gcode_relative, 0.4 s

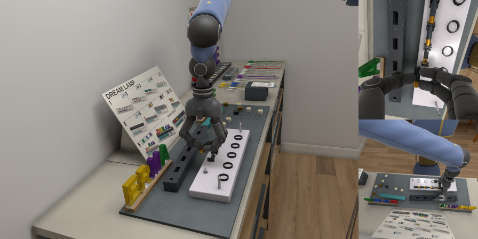R 631 85 951, 4 1 -100, -100 -9 -4, 6, tips 0 -17 159, 15 12 160, -15 11 161. Base. Camera 373 836 1392, 37 -84 -39, -92 -37 -9

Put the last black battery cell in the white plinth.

G91 G1 X-10.3 Y-34.7 Z-21.8 A-0.1 B1.4 C-2.2 S0.0
